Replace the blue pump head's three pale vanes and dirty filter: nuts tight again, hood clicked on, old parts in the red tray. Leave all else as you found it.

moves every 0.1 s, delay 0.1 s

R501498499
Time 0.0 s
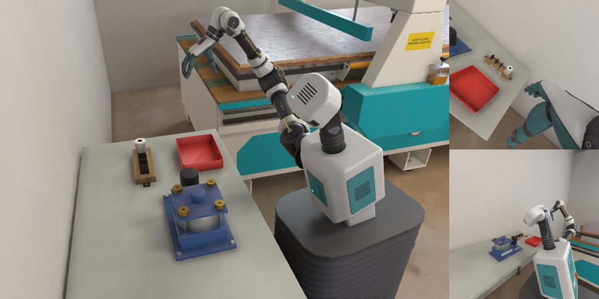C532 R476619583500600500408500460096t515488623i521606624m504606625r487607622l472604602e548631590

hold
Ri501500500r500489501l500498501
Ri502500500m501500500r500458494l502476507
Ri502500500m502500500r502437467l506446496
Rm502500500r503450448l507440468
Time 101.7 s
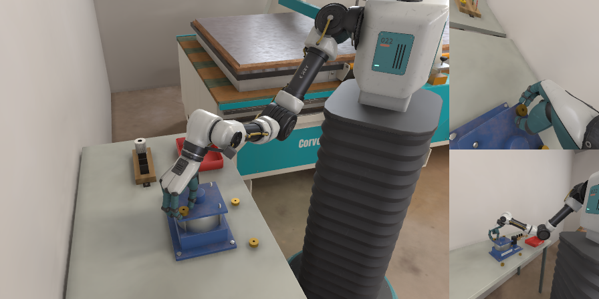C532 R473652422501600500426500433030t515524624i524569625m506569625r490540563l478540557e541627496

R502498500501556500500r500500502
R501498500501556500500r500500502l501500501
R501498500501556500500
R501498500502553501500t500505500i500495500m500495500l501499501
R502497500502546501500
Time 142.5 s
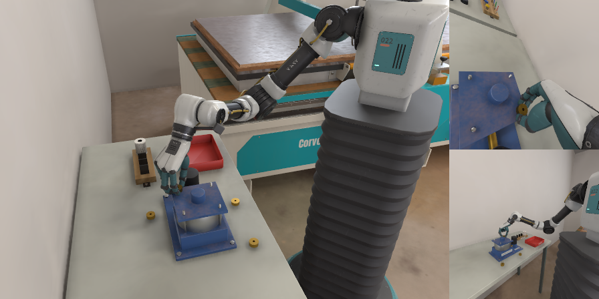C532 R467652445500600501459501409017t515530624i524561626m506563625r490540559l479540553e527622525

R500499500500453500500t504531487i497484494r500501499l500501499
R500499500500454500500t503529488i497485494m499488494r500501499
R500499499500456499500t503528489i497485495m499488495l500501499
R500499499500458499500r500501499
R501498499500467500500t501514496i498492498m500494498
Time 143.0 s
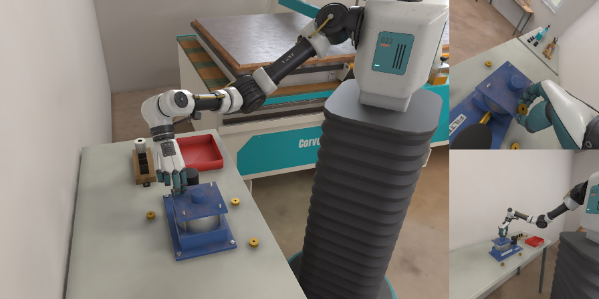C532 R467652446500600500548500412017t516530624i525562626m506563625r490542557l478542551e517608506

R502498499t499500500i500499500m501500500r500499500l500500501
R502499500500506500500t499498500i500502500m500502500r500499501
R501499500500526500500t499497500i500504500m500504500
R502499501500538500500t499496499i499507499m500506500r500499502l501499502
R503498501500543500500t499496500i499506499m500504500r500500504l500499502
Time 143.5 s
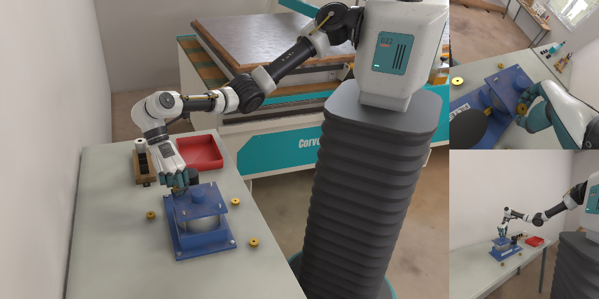C532 R466652445500600500551500414023t516527624i526565626m506565625r490541557l478542552e517609508

R503497500500545500500t500498500i499504499m500501500r500499503l501497504
R503498499499546500500i499500500r500501505
R502498499499546500500t500501500l500500502
R502499499500547500500r500500504l500500502
R501499499500550500500r500500502
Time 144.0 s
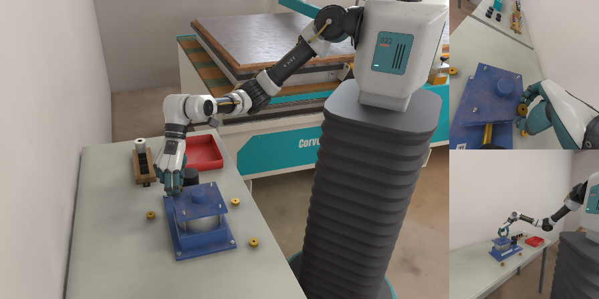C532 R467652446500600500472500404030t515524624i524569625m506569625r490541563l479539556e525620526

R501499500500552500500r500500502l501499502
R501499500501555500500r500500501
R501499499501556500500l500500502
R502499499501556500500
R502499499501557499500
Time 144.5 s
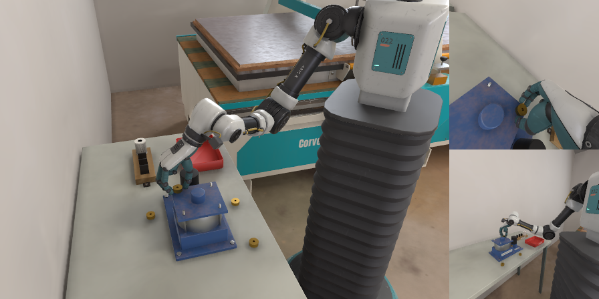C532 R467652446500600499405500470029t515525624i524569625m506568625r490541566l479538559e541630510

R502499499501556499500
R501499500502555499500t500505500i500495500m500496500
R502499500502555499500
R502498500501552500500i500495500m500496500
R502497500501534500500t500499500i500495500m500496500
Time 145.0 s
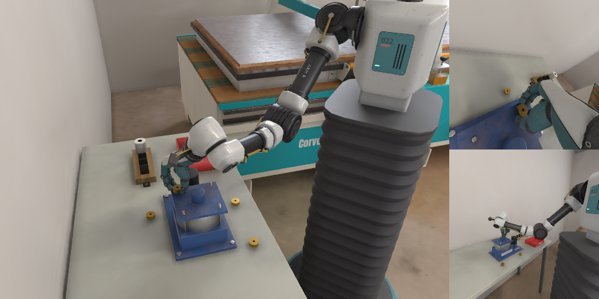C532 R467652445500600499426501567023t515527624i524565625m506566625r490541566l478539560e542621484

R502497501501511499500t501505499i500498500m500498500
R503498501500482499500t502518495i499493498m500492497r500500498l501501498
R503498501500459500500t503530489i498488495m500487494r500500497
R502498501500448500500t503531487i497485494m499485493l501500497
R502498501500445500500t502532487i497484494m499483493r500500497l500500497
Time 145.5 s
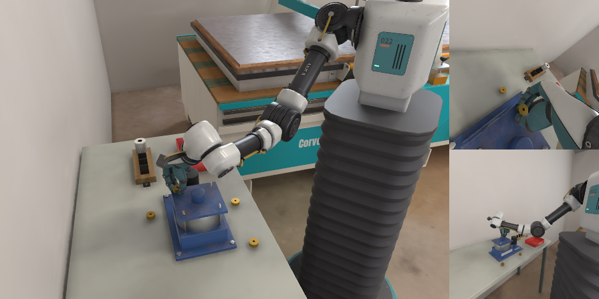C532 R467652445500600500426500567017t517531624i524562625m506564625r490541564l479539558e542621483

R501498501500444500500t501531487r500500497
R501498501500443501500i498483494m500484493l500500498
R501498501500443501500r500500497l501501498
R501498501500444500500
R501498501499444500500t499530487i497485494m500485493r500501497l500501498
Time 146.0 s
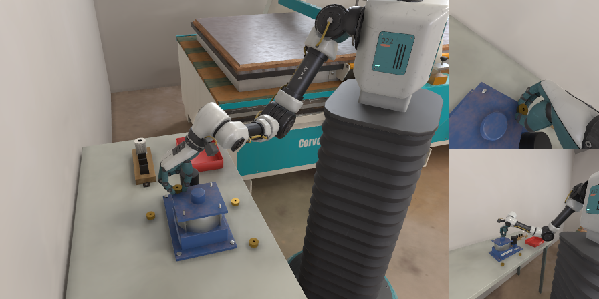C532 R467652445500600501404500471016t517531624i524561625m505563625r491541560l479540554e541630509

R500498501499446500500t499529488i497486495m500486494l500500498
R500498501499449500500t498528489i497487495r499501498l500501498
R500498500500451499500m500487494l500501499
R500498500500453499500t498527489i498487495r499501499
R500498500499453500500
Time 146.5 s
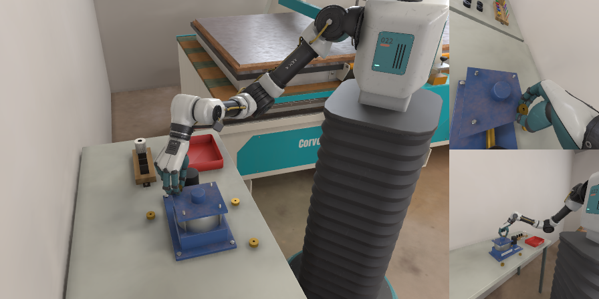C532 R467652445500600501470501404017t516531624i523562625m506563625r490542557l479541551e526620525

R499498500499454500500
R499498500500455500500
R499498499500457500500
R500498499499463499500t499519494i499491497m499490496
R501497499499479499500t500504499i500498499m500497499
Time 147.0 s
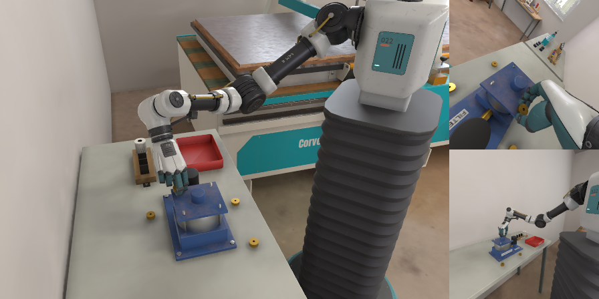C532 R467652446499600501551501414017t516531624i524562625m507564625r490542556l478541551e517609509

R501498499500500500500t500498500i500502500m500501500
R500498499500521500500t500497500i499504500m500504500
R501498500500536500500t499495500i499505500m500506500r500500501l500500501
R502498501500544500500t499495500i499505500r500500502l500499502
R503497500499545500500t499497500i500504500m500501500r500498506l501498505
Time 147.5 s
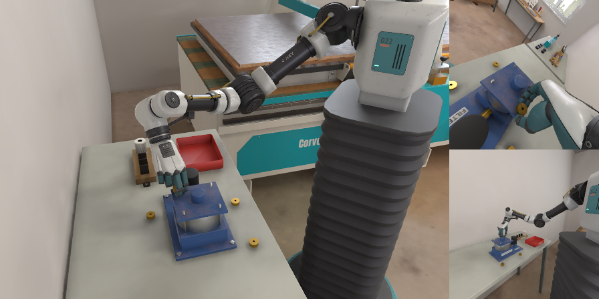C532 R466652445500600501541501409025t516527624i524566625m507568625r490542557l478541552e518611512

R503497499499546500500t499500500i500501500r500499504l500499503
R502498499500546500500
R502499499500547500500r500500502l500500502
R501499499500549500500
R501499500500551500500r500500502
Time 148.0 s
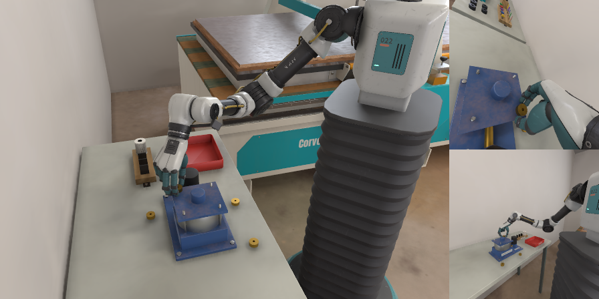C532 R467652445500600500458500409029t515525624i523569625m507569625r490541562l478540556e528622526

R501499500500555500500r500500502l500500502
R501499499501556500500r500500502
R502499499501556500500r500500502l501500501
R502499499501556500500l501500501
R501499500501557499500
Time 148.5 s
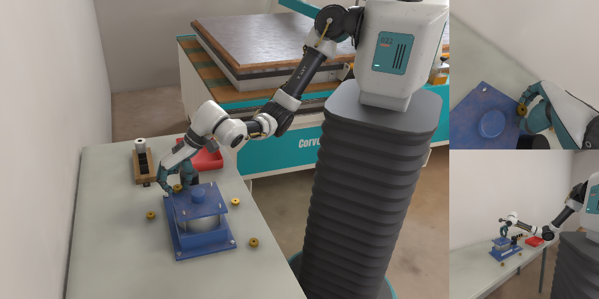C532 R467652445500600499401500486029t515525624i523569625m507569625r490541565l478540559e543630506

R501499500501556499500t500504500i500497500m499496500l500499501
R502499500502556499500t500505500i500496500m499495500
R503498500502554499500t500505500i500496500m500494500
R502497500501538500500t501500500i500496500m500495500
R502497500501516500500i500496500m500499499
